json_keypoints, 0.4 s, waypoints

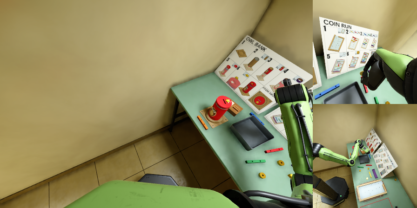R 437 -556 196, 16 -18 -97, -39 -92 11, 0, tips 18 38 106, 19 51 108, 7 45 63, -10 42 56. Base. Camera 122 6 722, 56 5 -83, 9 -100 0
{"arm": {"points": [418.4, -533.6, 312.4, 441.1, -546.5, 194.8, 433.3, -564.8, 197.0], "thumb": [17.6, 37.5, 105.9], "index": [19.3, 50.6, 107.8], "middle": [6.8, 44.6, 63.2], "ring": [-9.9, 42.4, 55.8]}, "base": [0.0, 0.0, 0.000]}

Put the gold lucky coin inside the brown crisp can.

{"arm": {"points": [417.7, -534.0, 312.6, 440.8, -546.0, 195.0, 433.0, -565.0, 197.2], "thumb": [18.5, 43.5, 102.8], "index": [20.2, 44.9, 104.4], "middle": [6.8, 44.7, 63.2]}, "base": [-47.0, -5.2, 0.227]}
